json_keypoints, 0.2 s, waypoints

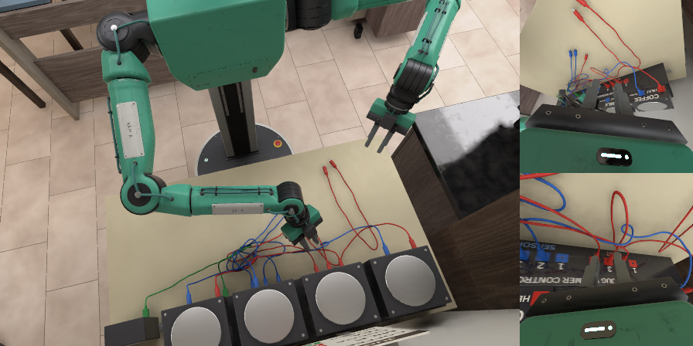R 626 123 97, 46 23 -86, -45 89 0, 26. L 431 352 259, 36 -36 -86, 72 69 1, 26. Base. Camera 801 -32 1098, -40 5 -91, 23 97 -4
{"right": {"points": [571.7, 95.1, 199.7, 636.7, 102.6, 96.5, 616.0, 143.4, 96.6]}, "left": {"points": [387.9, 395.7, 362.1, 447.4, 368.1, 259.0, 414.0, 336.0, 258.7]}, "base": [0.0, 0.0, 0.000]}

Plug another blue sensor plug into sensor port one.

{"right": {"points": [556.1, 82.6, 211.7, 617.2, 105.5, 108.5, 587.3, 140.1, 108.5]}, "left": {"points": [387.8, 396.0, 361.9, 447.3, 368.5, 258.8, 413.9, 336.3, 258.5]}, "base": [0.0, -0.1, 0.000]}
